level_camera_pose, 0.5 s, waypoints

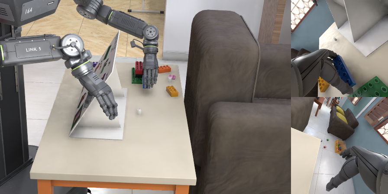R -96 682 1247, 0 100 0, 88 0 -47, 81, tips 13 -10 103, 18 89 104, 3 90 105, -11 90 102, -24 88 86. L 50 882 1889, 0 100 0, -2 0 100, 81, tips 13 12 102, 17 -93 102, 3 -92 103, -10 -88 102, -24 -86 87. Base. Camera 923, 2 45 89, 100 -5 0
R476670562500600500588500453081t500500500i500500500m500500500r500500500l500500500 L512721722500600500498500600081t500500500i500500500m500500500r500500500l500500500 B500500500

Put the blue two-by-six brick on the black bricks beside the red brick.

L513711751499600500497500600077t499484503i499511504m500509502r500499500l500499499
